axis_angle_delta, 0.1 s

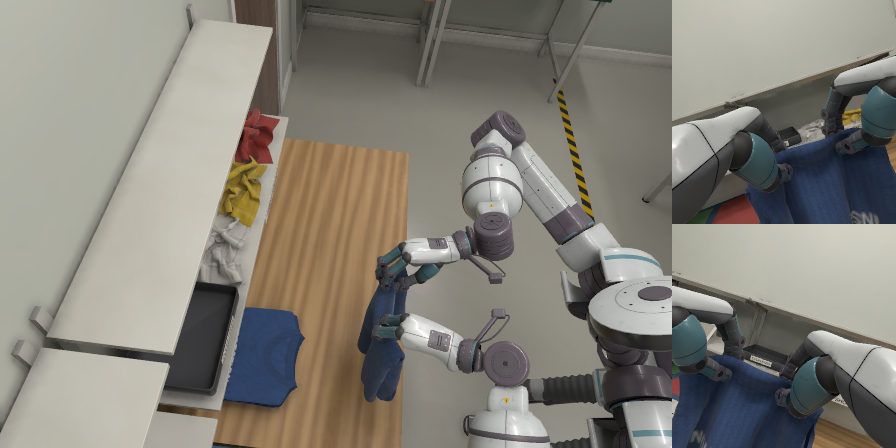R 685 -52 1203, 51 32 -80, 84 0 54, 2, tips 23 48 151, 30 70 153, 6 71 153. L 684 59 1200, 51 -31 -80, -85 -1 -53, 2, tips 22 -49 152, 29 -71 154, 6 -70 154. Base. Camera 817 515 2194, 1 -59 -81, -99 -10 7

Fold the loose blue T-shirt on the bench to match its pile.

right position: -0.1 0.0 0.2; gripper: 0.0; thumb: 0.2 1.9 -0.7; index: -0.1 -1.2 -0.5; middle: 0.0 -0.6 -0.3
left position: -0.1 0.0 0.1; rotation: 0.10 -0.58 -0.81 0.1; gripper: 0.0; thumb: 0.2 -1.9 -0.7; index: 0.0 1.4 -0.6; middle: 0.0 0.7 -0.4
base: 5.4 0.0 0.1
